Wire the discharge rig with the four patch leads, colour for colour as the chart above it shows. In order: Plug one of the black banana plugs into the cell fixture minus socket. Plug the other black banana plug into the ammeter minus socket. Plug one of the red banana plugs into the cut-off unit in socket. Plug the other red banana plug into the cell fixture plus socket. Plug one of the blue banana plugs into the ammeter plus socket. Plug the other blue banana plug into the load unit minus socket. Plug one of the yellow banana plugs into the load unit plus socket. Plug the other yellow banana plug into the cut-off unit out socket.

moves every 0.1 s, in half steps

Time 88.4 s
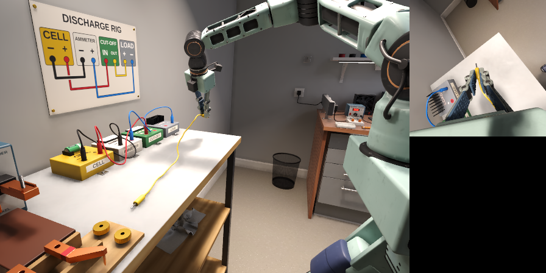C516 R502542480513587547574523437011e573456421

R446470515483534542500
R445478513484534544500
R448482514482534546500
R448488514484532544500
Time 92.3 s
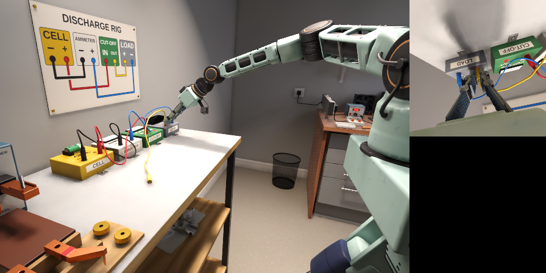C516 R464554491433569528461500408011e583479429

R506538494493498492500
R504534494
R503518497498500494500
R499502498501500496500
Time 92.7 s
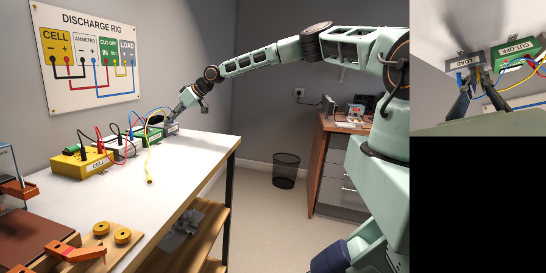C516 R464554491433569527461499408011e583479430

R500498500
R500496500
hold
hold
R500498500500500500519
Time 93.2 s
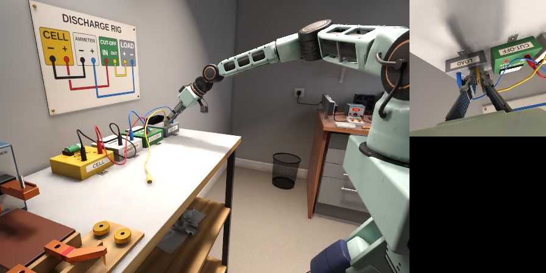C516 R464554491435571527462500408011e582479429

hold
hold
hold
hold
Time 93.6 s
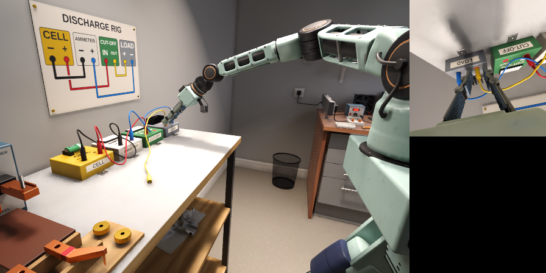C516 R464553491435571527462500408030e582479429

hold
R505496496
R516486490
R528474477497502497500
R538464457490506491500
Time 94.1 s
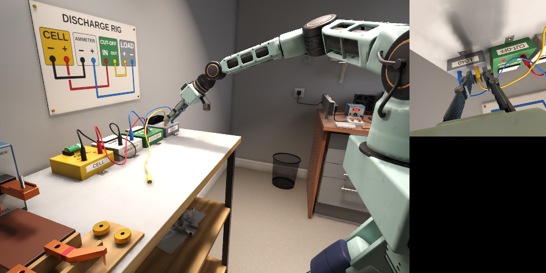C516 R468550489435571527461499408030e586474428

R536460432479512484500
R528462410467518473500
R519470398461522467500
R506478392458522466500
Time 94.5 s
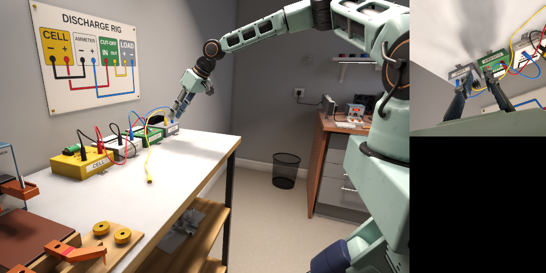C516 R474542471452586518448489415030e584457422

R500486392458522464500
R492492393458524464500
R487498392458524464500
R485504391458524464500
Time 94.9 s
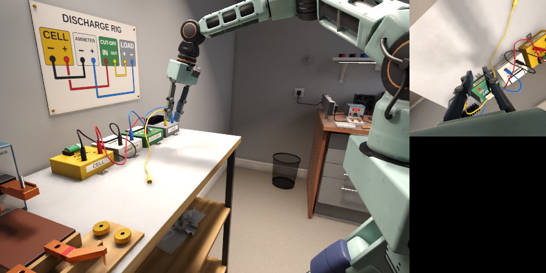C516 R474540451474597499432481429030e569454418

R482508394458522466500
R479512397458522466500
R479520397458524466500
R477526398458524466500
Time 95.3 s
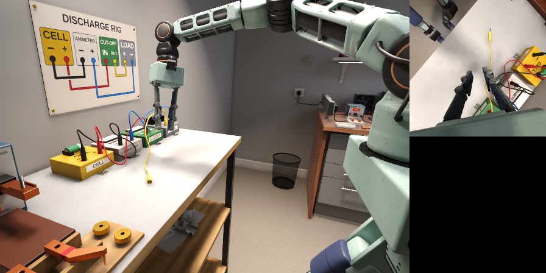C516 R470543425500595468415483451030e551463416

R478532402458524466500
R479542405458522466500
R482548413463522468500
R487552426469518473500
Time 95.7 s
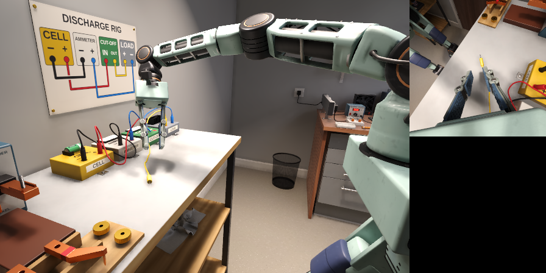C516 R466550407513581442405493468030e535481412

R492548446477512483500
R496542465489506493500
R500528481
R501514491
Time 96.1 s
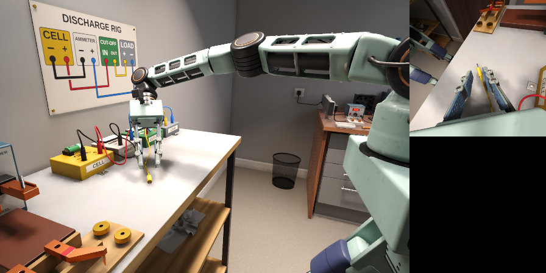C516 R464560396517571431403500476030e531491410

R499508498
R500502500
hold
hold
hold
